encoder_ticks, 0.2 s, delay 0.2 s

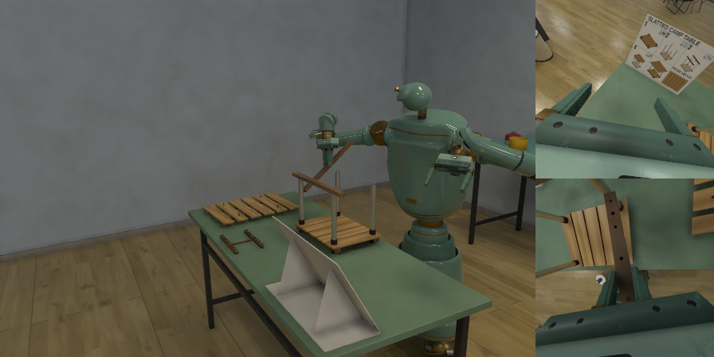R joints 66 66 -27 129 142 -133 -70, 424 -290 289, 21 20 -96, -6 -97 -21, 25. L joints 71 78 -36 124 -153 96 21, 549 411 360, 77 16 -62, 20 -98 -1, 110. Torso joints 239. Base. Camera 1881 1243 828, -56 -78 -28, -80 59 -4
2798,2796,1742,3517,3666,534,1248,25,2855,2932,1635,3457,304,3145,2291,110,239,0,0,2048

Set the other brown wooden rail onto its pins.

2818,2693,1772,3511,3685,526,1103,15,2855,2933,1635,3456,305,3144,2291,110,239,0,0,2048
